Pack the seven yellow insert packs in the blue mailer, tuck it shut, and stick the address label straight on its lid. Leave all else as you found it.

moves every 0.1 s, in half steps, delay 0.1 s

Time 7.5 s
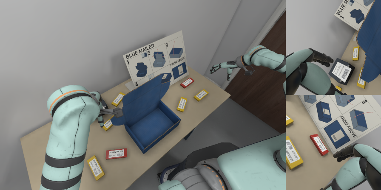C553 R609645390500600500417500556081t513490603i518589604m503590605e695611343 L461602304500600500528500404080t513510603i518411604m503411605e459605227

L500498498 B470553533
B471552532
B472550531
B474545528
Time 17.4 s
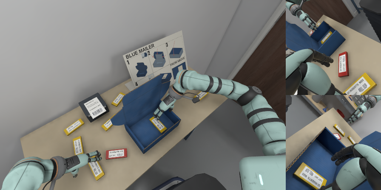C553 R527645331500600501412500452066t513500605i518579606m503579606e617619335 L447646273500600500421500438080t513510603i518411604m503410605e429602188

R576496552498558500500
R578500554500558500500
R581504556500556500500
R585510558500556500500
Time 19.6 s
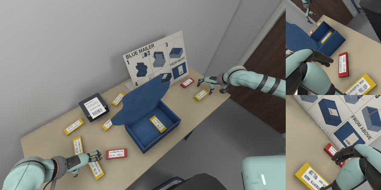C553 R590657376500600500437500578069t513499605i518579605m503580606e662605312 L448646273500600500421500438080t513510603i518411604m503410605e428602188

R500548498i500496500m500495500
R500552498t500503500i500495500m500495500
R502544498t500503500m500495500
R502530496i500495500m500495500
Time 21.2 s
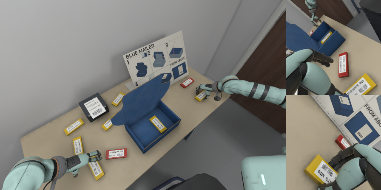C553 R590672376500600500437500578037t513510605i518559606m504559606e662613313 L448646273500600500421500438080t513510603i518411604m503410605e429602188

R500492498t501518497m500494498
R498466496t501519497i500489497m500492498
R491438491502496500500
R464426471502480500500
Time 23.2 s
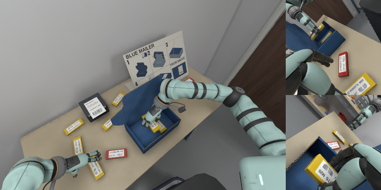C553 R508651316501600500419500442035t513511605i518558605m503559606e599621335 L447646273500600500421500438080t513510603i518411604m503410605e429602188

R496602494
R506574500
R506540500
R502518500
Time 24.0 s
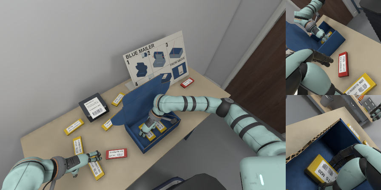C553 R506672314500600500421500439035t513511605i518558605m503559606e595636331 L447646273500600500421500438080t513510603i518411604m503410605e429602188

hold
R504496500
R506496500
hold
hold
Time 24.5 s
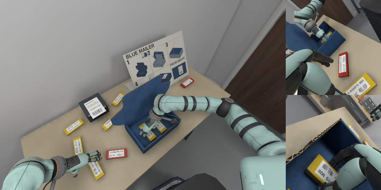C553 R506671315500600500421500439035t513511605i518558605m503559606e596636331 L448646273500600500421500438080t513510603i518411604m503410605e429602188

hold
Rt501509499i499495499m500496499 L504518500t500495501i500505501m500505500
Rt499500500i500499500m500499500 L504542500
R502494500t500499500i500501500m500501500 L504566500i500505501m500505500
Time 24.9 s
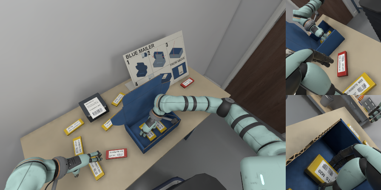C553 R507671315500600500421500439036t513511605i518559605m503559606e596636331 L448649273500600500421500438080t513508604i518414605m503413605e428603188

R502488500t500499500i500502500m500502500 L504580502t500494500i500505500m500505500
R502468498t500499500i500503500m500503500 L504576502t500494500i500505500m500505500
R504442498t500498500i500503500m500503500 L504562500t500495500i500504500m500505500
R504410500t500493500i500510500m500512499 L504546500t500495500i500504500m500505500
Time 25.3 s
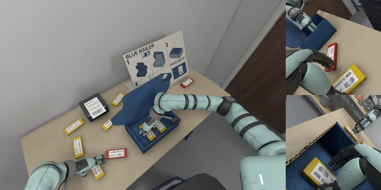C553 R507667315500600500421500439040t513509605i518561605m503561606e595634332 L448666274501600500421500438068t513501604i518421605m504419605e427613189

R510390505500504500500t500489500i500515500m500516499 L504532498t500494500i500504500m500505500
R538400525500516500500t500489500i500515500m500515499 L502514498t500494500i500504500m500505500
R568424547500530500500t500494500i500510500 Lt500495500i500504500m500505500
R589454563498540500500t500500499 Lt500495500i500504500m500505500
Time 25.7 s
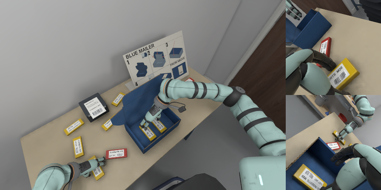C553 R512646319500600501416500446067t513498605i518577606m503577605e599621335 L448672274500600500421500438057t513495604i518425605m504425605e427618189

R602478572498546500500t500502500e612488493 Lt500495500i500504500m500505500
R604488576500548500500 L504496500t500495500i500504500m500505500
R604490574500548498500 Lt500496500i500505500m500505500
R604490574500548498500 Lt500496500i500505500m500505500
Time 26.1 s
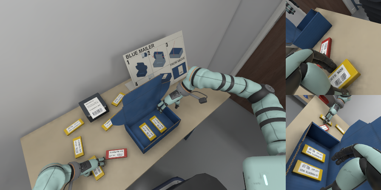C553 R533641335499600500402499478068t513499605i518579606m503579605e623616334 L448672274500600500421500438046t513489604i518430605m504431605e428618189

R602488574500548498500 Lt500496500i500505500m500505500
R600488572500546498500 Lt500496500i500505500m500505500
R596488569500544500500 Lt500496500i500505500m500505500
R576490554500536500500 Lt500501500i500505500m499500500
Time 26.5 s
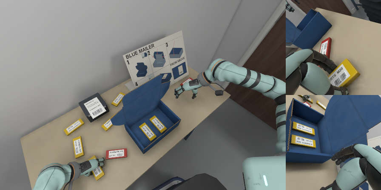C553 R555639351500600500401499514068t513499605i518579606m503579605e644610326 L448672274500600500421500438038t513486605i518436605m504436605e428618189

R553494538500524498500 Lt500497500i500502500m500501500
R528494520500512498500 L500498498t500490499i500505499m500503499
Lt501483497i500508498m500505498
Lt501482497i500509498
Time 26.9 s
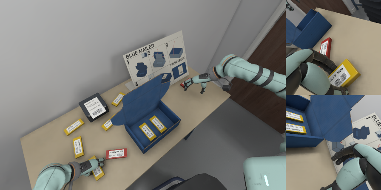C553 R565638358500600500404500529068t513499605i518579606m503579605e652606321 L448672274500600500421500438036t513486605i518437605m503437605e428618189

Lt501482496i500511497m500507498
Li500511498
R502498498
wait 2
L502496496
R500498496 L502494496
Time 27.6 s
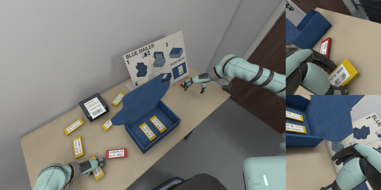C553 R565638358500600500404500529068t513499605i518579606m503579605e652606321 L448672274500600500421500438035t513485604i518438605m503437605e428618189

hold
hold
hold
L504466500
L510438503
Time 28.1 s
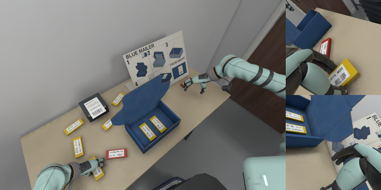C553 R565638358500600500404500529068t513499605i518579606m503579605e652606321 L448672273500600500421500438035t513485604i518438605m503437605e428618189

L534422521
L561418541
L580424554
L589436561
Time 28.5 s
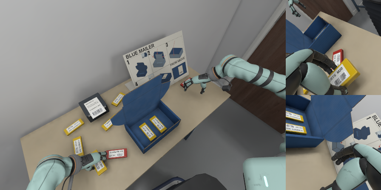C553 R565638358500600500404500529068t513499605i518579606m503579605e652606321 L455657278500600500421500438035t513485604i518438605m503437605e426613194

L596446567
L600456568
R502496498 L604470568
L606482570
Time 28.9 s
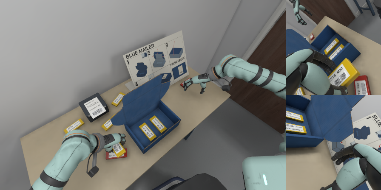C553 R565638358500600500404500529068t513499605i518579606m503579605e652606321 L476645293499600499421499438035t513485604i518438605m503437605e426616217

L606490570
L602502568
L589534559
L570566545
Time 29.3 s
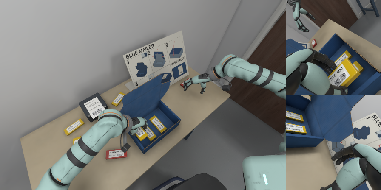C553 R565638358500600500404500529068t513499605i518579606m503579605e652606321 L499644309499600499421499438035t513485604i518438605m503437605e433618243

L538588523
L510596503
L500572496
L498540496502500500500
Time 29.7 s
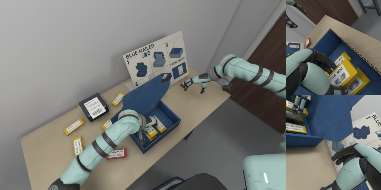C553 R565638358500600500404500529068t513499605i518579606m503579605e652606321 L508662316500600499421499438035t513485604i518437605m503437605e440630250

L500516496
L500504496
Le504510500
hold
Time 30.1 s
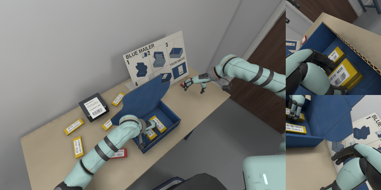C553 R565638358500600500404500529068t513499605i518579606m503579605e652606321 L508668315500600500421500438035t513485604i518437605m503437605e441634249

L500496498
Lt502487497i499509498m500505499
Lt501496500i500503500m500502500
L500494498t500501500i500499500m500499500
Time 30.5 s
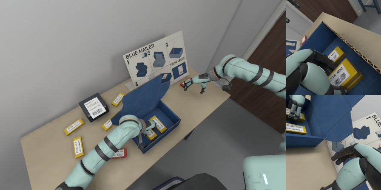C553 R565638358500600500404500529068t513499605i518579606m503579605e652606321 L508668315500600500421500438035t513485604i518437605m503437605e441635248

Li500498500m500498500
L500490498t499501500i500498500m500498500
L500472498t500502500i500498500m500497500
L500448496t500505500i500495500m500495500
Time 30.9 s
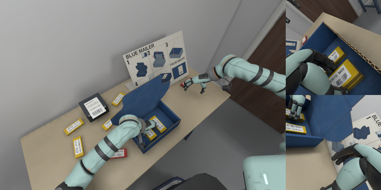C553 R565638358500600500404500529068t513499605i518579606m503579605e652606321 L508667316500600500421500438039t513487605i518435605m503435605e441634249

L498418494t500510500i500489500m500489500
L489400491t500513500i500487500m500488500
L460416473500502500500t500510500
L428442455500506500500m500495500
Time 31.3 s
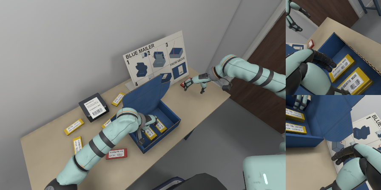C553 R565638358500600500404500529068t513499605i518579606m503579605e652606321 L507651315500600500421500438057t513496605i518425606m503425605e439623250

L407470443500506500500
L399490438498506498500
L397500436498508500500
L397502438498508500500e477496406
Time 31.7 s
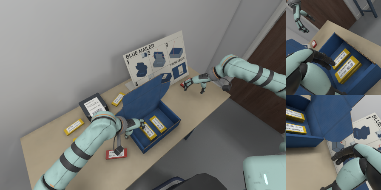C553 R565638358500600500404500529068t513499605i518579606m503579605e652606321 L489643304500600501419501442068t513501605i518421606m503421605e429618233

L395504444498506500500
L390510456498508500500
L388518475498510502500
L385526491498510502500
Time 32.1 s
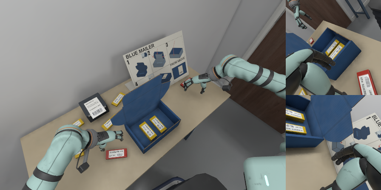C553 R565638358500600500404500529068t513499605i518579606m503579605e652606321 L465644292501600501416501446068t513501605i518421606m503421605e425616213

L386532505498510502500
L389534513498510502500
L393534514500510502500
L399532514500510502500
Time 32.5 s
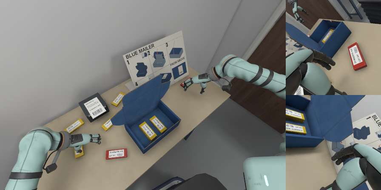C553 R565638358500600500404500529068t513499605i518579606m503579605e652606321 L440651293501600500412501453068t513501605i518421606m503420605e426618213

L421526510498508502500
L446518506498506504500
L474508502
hold
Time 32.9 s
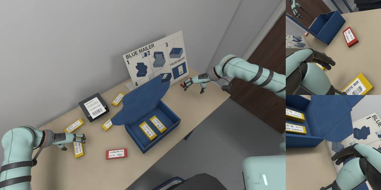C553 R565638358500600500404500529068t513499605i518579606m503579605e652606321 L423656296501600500409501459068t513501605i518421606m503420605e427621222

hold
hold
hold
hold
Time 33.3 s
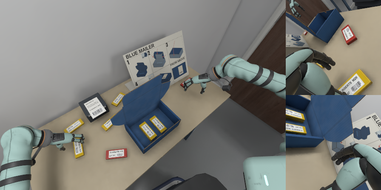C553 R565638358500600500404500529068t513499605i518579606m503579605e652606321 L422657296500600500409500459068t513501605i518421606m503420605e427621223

L500500500
hold
L502498498
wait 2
L502518498t500498500i500502500m500502500
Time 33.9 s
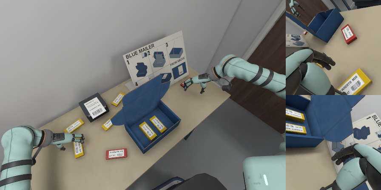C553 R565638358500600500404500529068t513499605i518579606m503579605e652606321 L421657296500600500409500459068t513501605i518421606m503420605e427621223

L500538498t500496500i500504500m500505500
L500548500502500498500i500504500
L500550500t500496500i500504500m500505500
L502542498t500496500i500504500m500505500
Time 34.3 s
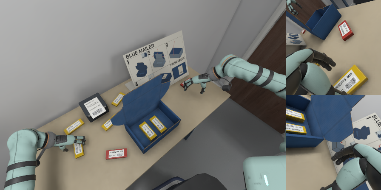C553 R565638358500600500404500529068t513499605i518579606m503579605e652606321 L421665296501600500409501459061t513498605i518424605m503424605e428625223

L502530496t500496500i500504500m500505500
L502514498t500496500i500504500m500505500
L502502498t500496500i500505500m500505500
Lt500496500m500505500
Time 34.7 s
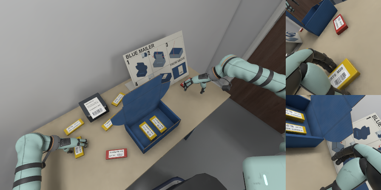C553 R565638358500600500404500529068t513499605i518579606m503579605e652606321 L421672296501600501409501459052t513494605i518429605m503430606e429629223

Lt500496500i500505500m500505500
Lt500496500i500505500m500506500
Lt500496500i500505500m500506500
Lt500496500i500505500m500500499
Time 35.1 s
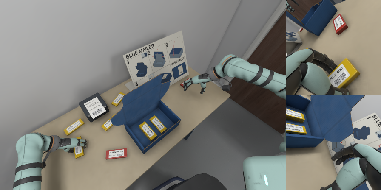C553 R565638358500600500404500529068t513499605i518579606m503579605e652606321 L421672296501600500409501459041t513490605i518434606m503436606e429629223

Lt500496500i500506500
Lt500501500i500506500
Lt500495499i500504499m500504500
Lt500487498i499507498m500506499
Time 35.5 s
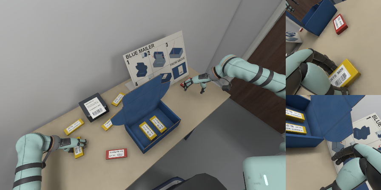C553 R565638358500600500404500529068t513499605i518579606m503579605e652606321 L421672296501600501409501459038t513488605i518439606m503436605e429629223

Lt501481497i499509498m500507499
hold
Lt501482497i500511498m501506499
Lm501507499
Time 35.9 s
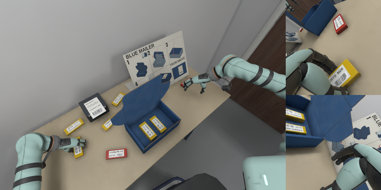C553 R565638358500600500404500529068t513499605i518579606m503579605e652606321 L421672296501600501409501459035t513487605i517439606m503439605e429629223

L502494498
hold
L502496498
hold
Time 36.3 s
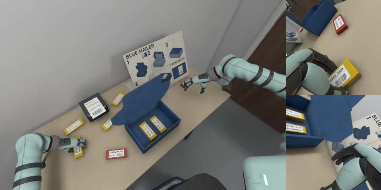C553 R565638358500600500404500529068t513499605i518579606m503579605e652606321 L421672296501600501409501459035t513487605i518439606m504439605e429629223

hold
L504468498
L512440497
L542428493500496500500
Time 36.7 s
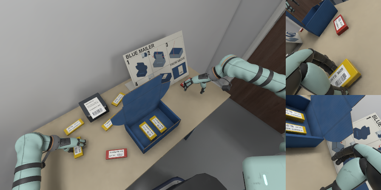C553 R565638358500600500404500529068t513499605i518579606m503579605e652606321 L421670296501600501409501459035t513487605i518439606m504439606e428628223

L573426486500492500500
L597434480500490500500
L611444479500490498500
L615450481500490498500
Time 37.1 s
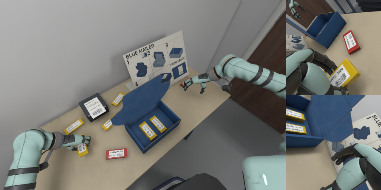C553 R565638358500600500404500529068t513499605i518579606m503579605e652606321 L435655294499600501411500455035t513487605i518439606m504439606e426621214

L615454487500488498500t502482496
L618462501500490498500
L618470519500492496500
L615478539500492496500
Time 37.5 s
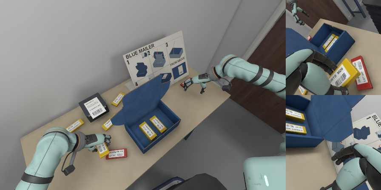C553 R565638358500600500404500529068t513499605i518579606m503579605e652606321 L461646292499600500415499447034t513487605i518439606m504439606e425616212

L613488555502494498500
L609494564502496498500
L607496566502496498500
L605494566502494500500
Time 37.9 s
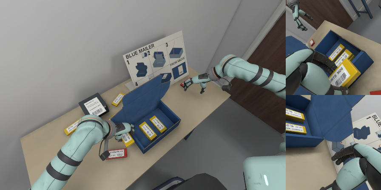C553 R565638358500600500404500529068t513499605i518579606m503579605e652606321 L485644303500600500417500443034t514486604i518439606m504439606e429618231

L605494564502494500500
L607496564502494498500
L603504564
L586536553504496500500
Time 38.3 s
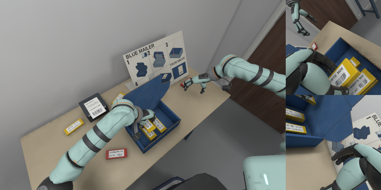C553 R565638358500600500404500529068t513499605i518579606m503579605e652606321 L508644318500600499420499440034t514486604i518439606m504439606e440618254

L565570539
L534588519
L510590503
L502566496
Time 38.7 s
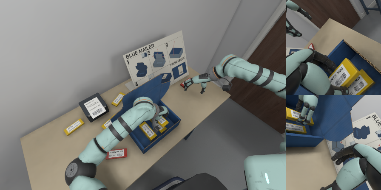C553 R565638358500600500404500529068t513499605i518579606m503579605e652606321 L522657327500600499421500439034t514486604i518439606m504439606e451626264

L500538496e508536493
Lt501483497m500507497
L500502498
L500498498
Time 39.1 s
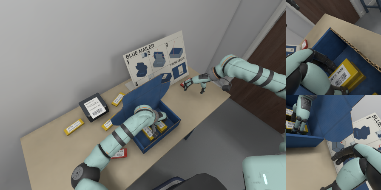C553 R565638358500600500404500529068t513499605i518579606m503579605e652606321 L523668327500600500421500439034t514486604i518439606m504439606e452634262

hold
hold
hold
L498496496
L496496496
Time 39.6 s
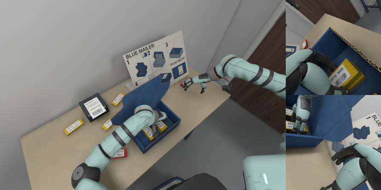C553 R565638358500600500404500529068t513499605i518579606m503579605e652606321 L523668327500600500421500439034t514487605i518439606m504439605e453634262

hold
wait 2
Lt500491499i500506499m500504499
L500494498t499500500i500501500m500501500
Lt500501500i500499500m500499500
